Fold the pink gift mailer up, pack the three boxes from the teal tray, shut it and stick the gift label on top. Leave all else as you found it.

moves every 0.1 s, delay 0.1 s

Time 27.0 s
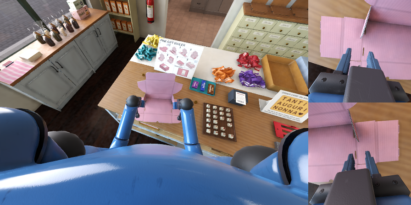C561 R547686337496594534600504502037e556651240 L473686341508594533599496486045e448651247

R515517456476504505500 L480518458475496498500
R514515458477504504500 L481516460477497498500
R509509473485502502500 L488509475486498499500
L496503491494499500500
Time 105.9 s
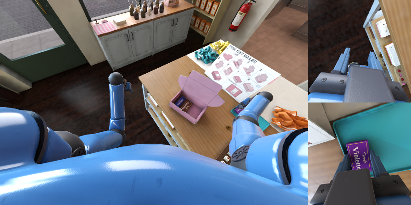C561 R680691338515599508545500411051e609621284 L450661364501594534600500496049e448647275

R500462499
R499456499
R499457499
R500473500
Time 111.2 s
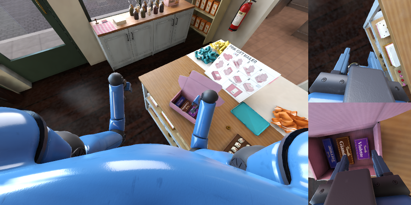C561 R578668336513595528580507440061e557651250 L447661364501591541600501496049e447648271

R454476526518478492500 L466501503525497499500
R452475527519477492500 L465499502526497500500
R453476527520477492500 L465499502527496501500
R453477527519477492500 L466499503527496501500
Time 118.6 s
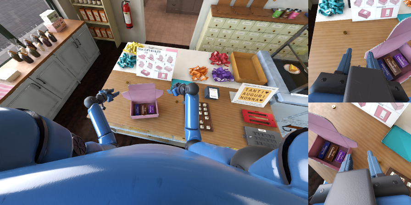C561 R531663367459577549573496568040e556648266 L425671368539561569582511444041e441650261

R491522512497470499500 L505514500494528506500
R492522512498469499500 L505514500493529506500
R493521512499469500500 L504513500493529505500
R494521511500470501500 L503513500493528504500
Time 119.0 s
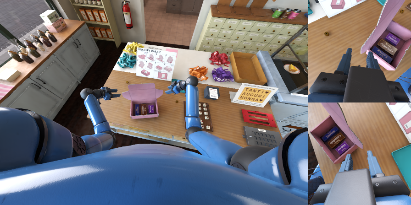C561 R527673373443579522534498594040e558641284 L427677368558570541549510414041e432645277

R494521509500473502500 L502511499493525504500
R494521508500475503500 L502510499494523504500
R496515505500482502500 L501507499495518503500
R498506502500492501500
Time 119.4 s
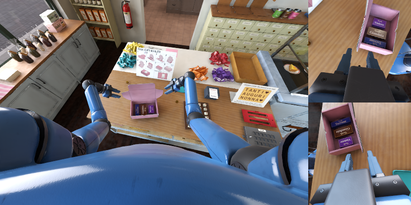C561 R525682377436577497494498600040e558630300 L428682368564576511513503401041e427637291

hold
hold
hold
R500500499 L500499500500500500500
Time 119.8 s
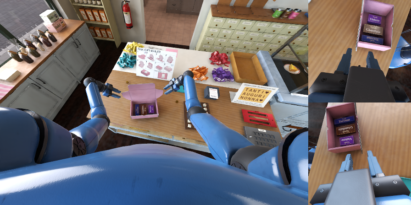C561 R524682377436576495490498600040e558629301 L428682368564577508510502401041e427637292

R499502500 L501502501
R492511500496501499500 L508510506496501500500
R484519500492502499500 L515519509492502500500
R482521500494502500500 L517521507494502500500
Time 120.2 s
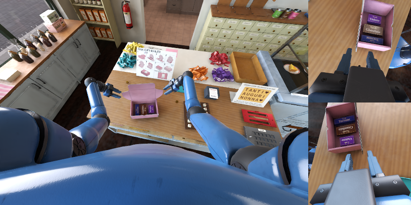C561 R521687377436577491492505600040e557626304 L432687370564577502508495400041e427635297

R485518499 L516519502
R491510498 L510511500
hold
hold
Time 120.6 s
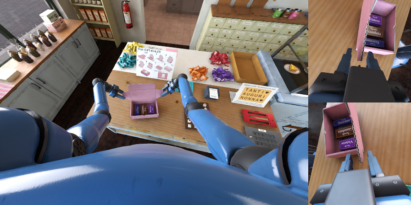C561 R516692376436576490493506600040e555624305 L436692370564577500507493400041e428634297

R500500499500500500460 L500499499500500500460
hold
hold
hold
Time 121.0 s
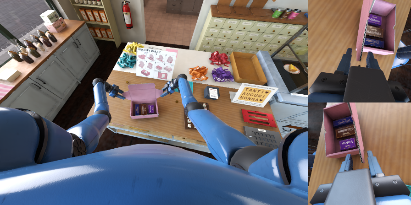C561 R516692377436576490493506600040e555625305 L436692371564577500507494400027e428634298

hold
hold
hold
hold
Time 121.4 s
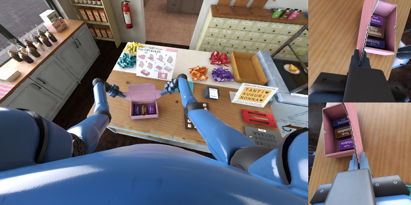C561 R516692377436576491493506600006e555625305 L436692371564577500507494400006e428634297

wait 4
R501499499
hold
L500499500
hold
hold
R500499497500504499500 L500498497500495500500
R500499495500510499500 L501498495500489500500
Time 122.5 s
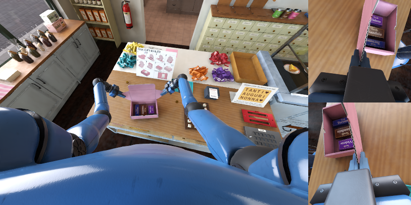C561 R517692376436576491494506600006e555627303 L436692370564577500508494401006e429635296

R500499491500518499500 L502499491500482501500
R499498488500525498500 L503498489500475502500
R496499486500530498500 L505498487500470502500
R494499485500532498500 L508499486500468502500
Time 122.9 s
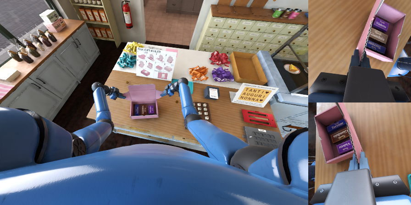C561 R516692372439578515531506595006e554641283 L437692366558578524545494411006e435645279

R491500485501534498500 L511500487501466502500
R489500486502536498500 L512500488502465502500
R487500486504536499500 L514500488504464501500
R487501486505535500500 L515501489505464501500
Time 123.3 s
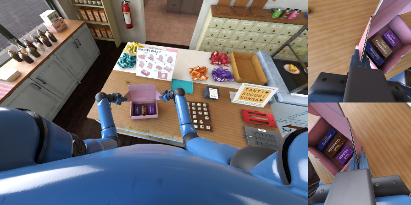C561 R513692366459579546576502565006e552649260 L442692361534579552585498447006e446651254

R487503488506533501500 L515502490506467500500
R487504490508531502500 L514503491508470500500
R488504491509527502500 L512504493509474499500
R489504492509523503500 L511504494510477498500
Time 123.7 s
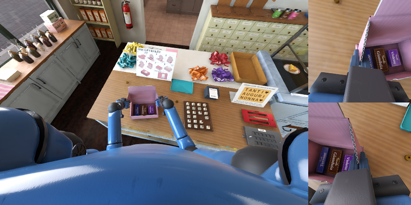C561 R508693362482573566596499528006e552651250 L447693357507573568599502487006e449650237

R491506493510520504500 L510505494511480498500
R493507492513516504500 L509507493513484498500
R495508492515512504500 L507508493515488498500
R497509492515507503500 L504508492515493499500
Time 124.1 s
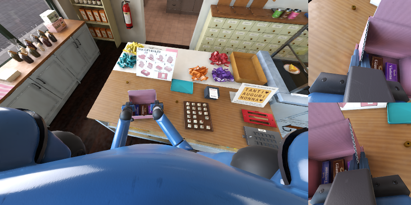C561 R505696358500556583600503498006e552651246 L451696354487557581598498518006e445649229

R500510492514503502500 L502509492515498500500
R501510493513500501500 L501509493514500501500
R501510494511500501500 L501509494512500501500
R501509495510500501500 L501509495510500501500
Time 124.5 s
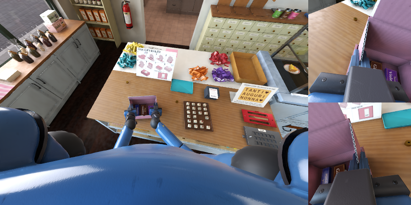C561 R505699355501540592600505497006e554651244 L451699351485540590598495519006e442648225

R501509496510500500500 L500509496509500501500
R501509497510499500500 L500509497509501501500
R501508497508498500500 L500507498509502501500
R501505498505498499500 L499505499506502501500
